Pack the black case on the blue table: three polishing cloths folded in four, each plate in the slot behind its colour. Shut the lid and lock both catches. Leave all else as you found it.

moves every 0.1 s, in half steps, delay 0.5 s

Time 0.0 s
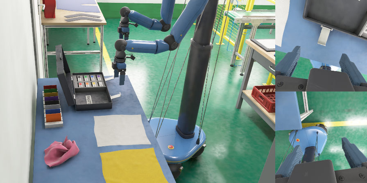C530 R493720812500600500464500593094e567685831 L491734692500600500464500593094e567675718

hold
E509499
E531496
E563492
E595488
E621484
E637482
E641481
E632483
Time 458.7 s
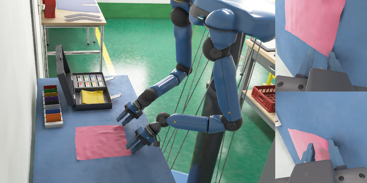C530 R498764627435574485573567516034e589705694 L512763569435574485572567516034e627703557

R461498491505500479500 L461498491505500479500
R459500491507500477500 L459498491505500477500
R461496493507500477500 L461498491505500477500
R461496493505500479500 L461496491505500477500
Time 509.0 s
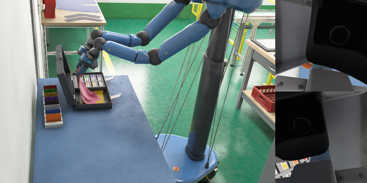C530 R427721700454586478415450481002e525683747 L432721676450587496585550519002e541681674

R502530500 L502530498
R502536498 L502538498500500498500
R502542498500500498500 L502540500
R502540500 L504538501
R508536502 L510536502
R518534504500500502500 L516534504500500502500
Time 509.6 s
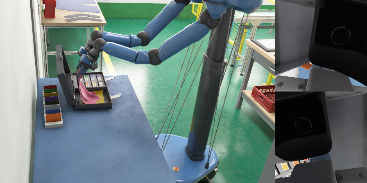C530 R427723700455586478415450481002e525683747 L432723676450587496585550519002e541682674

R525528506499500504500 L523530505499500504500
R529526507499500504500 L529526507499500504500
R531524507499500506500 L531524507499500504500
R531522507499500506500 L531524507499500506500
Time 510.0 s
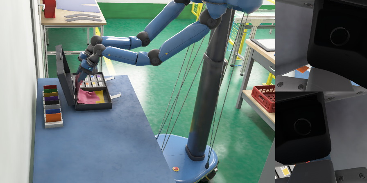C530 R427732699455587478415451481002e526684747 L433732676451587496585549519002e542682674

R531524507499500506500 L531524507499500506500
R529524507499500506500 L531524507499500506500
R529526507499500506500 L529526507499500506500
R527528506499500506500 L527528506498500508500
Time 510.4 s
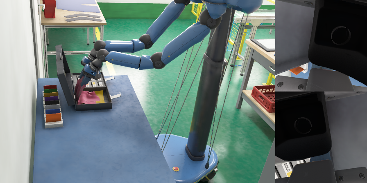C530 R432739701453586477416449481002e531689749 L437739677449586496584551519002e547688674

R527528506498500508500 L527528506498500508500
R527528506498500508500 L527528506498500508500
R525530506499500506500 L525528506499500506500
R523530505497500505500 L523530505499500506500
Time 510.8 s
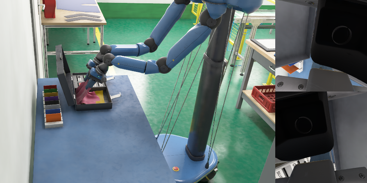C530 R439744702449583477418445482002e540696752 L444744679445584495582555518002e556695674

R522530503499500506500 L521532505499500506500
R522530503499500506500 L521532505499500506500
R519526504499500506500 L518526504499500506500
R513520505 L514518503
